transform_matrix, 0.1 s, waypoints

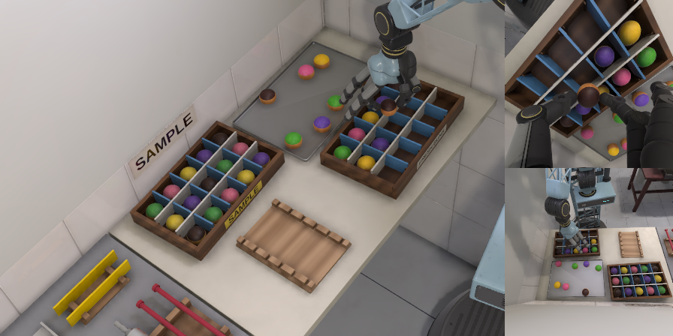R 531 -185 110, 5 3 -100, 80 60 6, 39, tips 0 -33 176, 30 111 168, 0 29 178, -30 110 168. Base. Camera 39 1065 1508, 39 -51 -77, -87 -48 -13
matrix: -0.599 0.799 0.048 0.531 0.801 0.598 0.030 -0.185 -0.005 0.056 -0.998 0.110; gripper: 0.039; thumb: 0.000 -0.033 0.176; index: 0.030 0.111 0.168; middle: 0.000 0.029 0.178; ring: -0.030 0.110 0.168
base: 0.000 0.000 0.000

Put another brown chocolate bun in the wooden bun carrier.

matrix: -0.605 0.795 0.038 0.512 0.796 0.604 0.033 -0.173 0.004 0.050 -0.999 0.096; gripper: 0.024; thumb: 0.000 -0.030 0.175; middle: 0.000 0.026 0.177; ring: -0.030 0.111 0.167
base: 0.000 0.000 -0.001
